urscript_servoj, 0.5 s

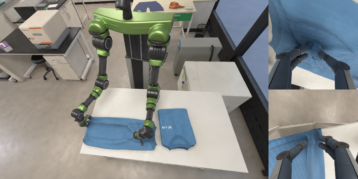R joints 7 22 74 6 -82 158, 572 -296 841, -41 -11 -91, -88 -23 42, 26, tips 0 -22 145, 12 21 147, -12 21 147. L joints 8 15 84 37 -92 125, 538 216 846, -25 -7 -97, 56 -82 -9, 27, tips 0 22 146, 12 -22 146, -12 -21 146. Torso joints 664. Base. Camera 775 346 1960, -50 -25 -83, -34 94 -8
servoj([0.1297, 0.3900, 1.2941, 0.0998, -1.4348, 2.7531]) # right
rq_move(201) # right
set_thumb([0.000, -0.022, 0.145]) # right
set_index([0.012, 0.021, 0.147]) # right
set_middle([-0.012, 0.021, 0.147]) # right
servoj([0.1445, 0.2581, 1.4698, 0.6424, -1.6110, 2.1886]) # left
rq_move(201) # left
set_thumb([0.000, 0.022, 0.146]) # left
set_index([0.012, -0.022, 0.146]) # left
set_middle([-0.012, -0.021, 0.146]) # left
set_torso([0.664])
set_base([0.000, 0.000, 0.0000])

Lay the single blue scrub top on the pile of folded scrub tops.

servoj([0.1441, 0.3690, 1.4199, 0.1104, -1.4543, 2.7887]) # right
rq_move(202) # right
set_thumb([0.000, -0.023, 0.146]) # right
servoj([0.1322, 0.2303, 1.6386, 0.6266, -1.6179, 2.2050]) # left
set_index([0.012, -0.022, 0.147]) # left
set_base([0.000, 0.000, 0.0001])
